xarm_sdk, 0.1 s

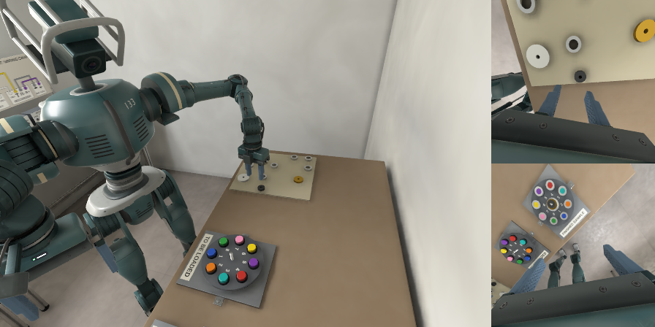R 476 -271 1165, 0 0 -100, -18 -98 0, 110. L 334 348 949, 0 -1 -100, 99 11 0, 45. Base. Camera 866 -233 1542, -58 59 -56, 75 66 -9
right.set_servo_cartesian([476.1, -271.4, 1164.8, -179.8, 0.1, -10.1])
right.set_gripper_position(850)
left.set_servo_cartesian([334.3, 347.8, 949.0, -180.0, 0.4, 96.4])
left.set_gripper_position(351)
base.move(0.0, 0.0, 0.0)

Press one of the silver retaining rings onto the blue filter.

right.set_servo_cartesian([476.1, -271.6, 1164.5, -179.8, 0.1, -10.1])
left.set_servo_cartesian([318.4, 393.7, 939.7, -179.8, 0.4, 96.6])
base.move(0.0, 0.1, 0.0)
